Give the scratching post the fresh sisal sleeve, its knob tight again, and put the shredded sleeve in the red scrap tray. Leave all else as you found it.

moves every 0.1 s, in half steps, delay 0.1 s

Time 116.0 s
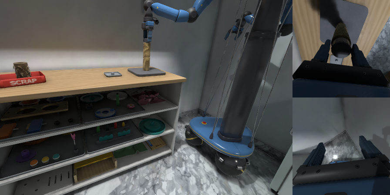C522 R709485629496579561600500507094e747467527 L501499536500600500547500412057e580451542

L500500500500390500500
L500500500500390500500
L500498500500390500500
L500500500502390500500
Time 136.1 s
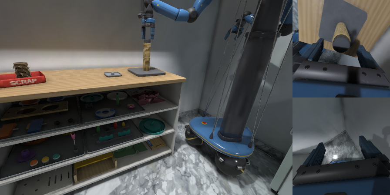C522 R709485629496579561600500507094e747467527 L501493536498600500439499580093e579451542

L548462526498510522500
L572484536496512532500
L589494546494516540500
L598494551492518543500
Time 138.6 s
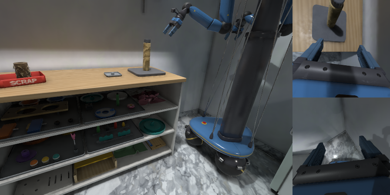C522 R709485629496579561600500507094e747467527 L539484556441581496468481593093e646467544

done
